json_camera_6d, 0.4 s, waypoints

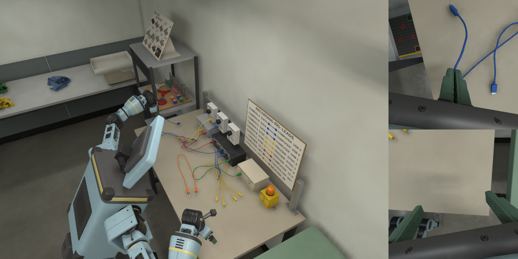R 54 488 1245, 30 58 76, 65 45 -61, 110. L -274 -104 2036, 27 66 70, 3 72 -69, 2. Base. Camera 1310, -4 -78 -63
{"right": {"position": [0.054, 0.488, 1.245], "rotation": [0.695, -0.676, 0.244, 0.653, 0.453, -0.607], "gripper": 0.110}, "left": {"position": [-0.274, -0.104, 2.036], "rotation": [0.963, -0.206, -0.171, 0.031, 0.718, -0.695], "gripper": 0.002}, "base": [0.000, 0.000, 0.000]}

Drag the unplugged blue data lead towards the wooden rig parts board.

{"right": {"position": [0.054, 0.489, 1.245], "rotation": [0.695, -0.676, 0.244, 0.653, 0.452, -0.607], "gripper": 0.110}, "left": {"position": [-0.312, -0.055, 2.077], "rotation": [0.990, -0.119, -0.081, 0.017, 0.652, -0.758], "gripper": 0.000}, "base": [0.000, 0.000, 0.000]}
